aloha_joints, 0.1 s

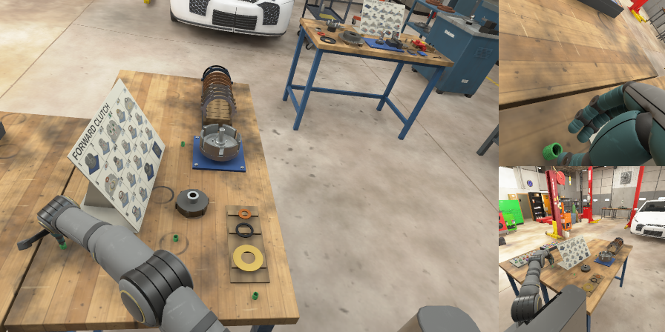R joints 44 65 1 47 -20 33 30, 519 -468 910, -1 1 -100, 49 -87 -1, 20, tips 13 23 104, 20 55 105, 5 56 105. Torso joints 588. Base. Camera 204 87 1660, -18 -75 -63, -98 9 17
[0.775, 1.141, 0.019, 0.827, -0.348, 0.583, 0.516, 0.25, 0.013, 0.023, 0.104, 0.020, 0.055, 0.105, 0.005, 0.056, 0.105, 0.588, 0.000, 0.000, 0.000]

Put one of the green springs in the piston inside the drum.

[0.781, 1.159, 0.027, 0.809, -0.348, 0.571, 0.497, 0.28, 0.013, 0.021, 0.104, 0.020, 0.057, 0.105, 0.005, 0.057, 0.105, 0.588, 0.000, 0.000, 0.000]
